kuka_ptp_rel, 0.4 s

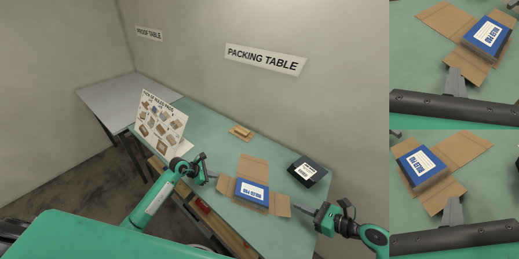R joints -29 40 17 115 87 -56 120, 420 -373 949, 52 62 -59, 76 -65 -1, 0. L joints 4 9 -24 111 -133 69 -43, 487 -14 949, 27 -77 -58, -94 -34 1, 0. Torso joints 797. Base. Camera 133 15 1592, 71 15 -69, 20 -98 0

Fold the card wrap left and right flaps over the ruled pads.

R: PTP_REL {A1 0.87, A2 -1.54, A3 -1.94, A4 -4.04, A5 0.51, A6 0.79, A7 -4.57}
L: PTP_REL {A1 -1.42, A2 0.06, A3 0.41, A4 -3.60, A5 1.25, A6 -3.01, A7 -4.22}
